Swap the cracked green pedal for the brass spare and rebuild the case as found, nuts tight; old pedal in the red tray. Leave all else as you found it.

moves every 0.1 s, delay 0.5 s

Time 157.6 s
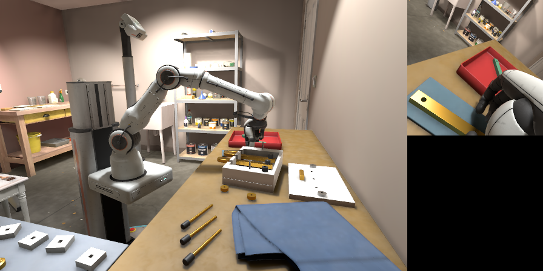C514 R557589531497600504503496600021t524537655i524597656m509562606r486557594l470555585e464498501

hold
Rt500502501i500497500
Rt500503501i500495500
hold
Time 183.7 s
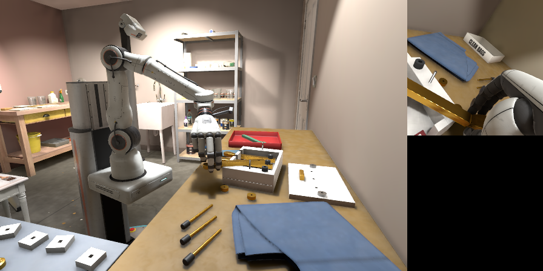C514 R510577449505598481503481402026t522551676i532589677m506607680r486552648l474548588e408477505

R499493499501501496500
R499490500500501496500
R499489500t504529489
R500491500r499502501
Rr499502502
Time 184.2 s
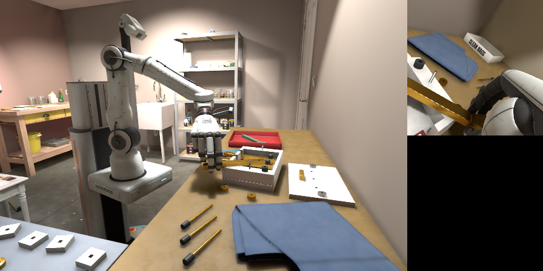C514 R510577449505598481503481402026t522552675i533590677m505607680r486552648l474548588e408477505

R499495500r499504503
R499495500500500498500t501528488i498483494r500505504
Rt500528488r500505505
R499498500500500498500
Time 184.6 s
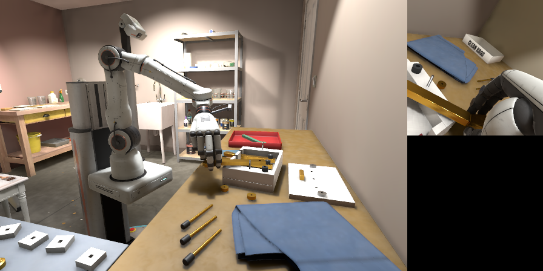C514 R510575449508598481502481402026t522552676i533590677m505607680r486552647l474548588e405477505

hold
R501496504499503498500
R504495509498507499500
R507496515497510500500
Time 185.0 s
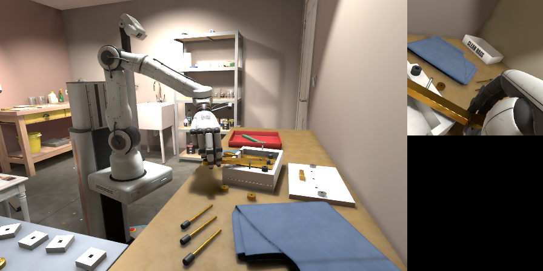C514 R510573449508598481502481402025t523552676i533590678m505607681r486553647l474548588e404477505

R508497518496513500500
R508498519496514500500
R509499519496513500500
R509499519496513501500
